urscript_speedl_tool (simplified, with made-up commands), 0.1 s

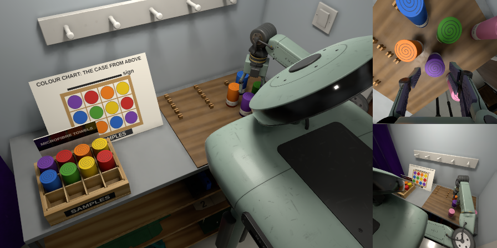R 274 780 924, 0 100 0, 96 0 -28, 64. Base. Camera 1709, 2 73 69, 100 -2 0

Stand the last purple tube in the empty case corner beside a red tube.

speedl(in_tool([0.002, 0.001, 0.072, 0.00, 0.00, 0.00]), a=5)
rq_move(120)
set_base([0.000, 0.000, 0.00])
